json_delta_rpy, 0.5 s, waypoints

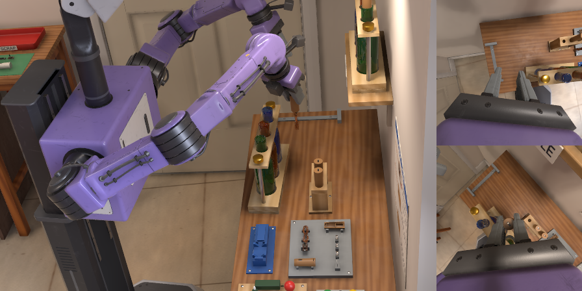R 491 185 269, 19 42 -89, 91 -42 0, 21. L 426 404 252, 41 -9 -91, -21 -98 0, 34. Base. Camera 794 -1325 1288, -26 76 -60, 96 23 -13

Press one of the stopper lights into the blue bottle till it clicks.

{"right": {"position": {"x": -83.2, "y": 44.7, "z": 44.5}, "rotation": {"roll": -0.1, "pitch": 0.4, "yaw": -2.1}, "grip": 0.00}, "left": {"position": {"x": 0.0, "y": -0.1, "z": 0.1}}}
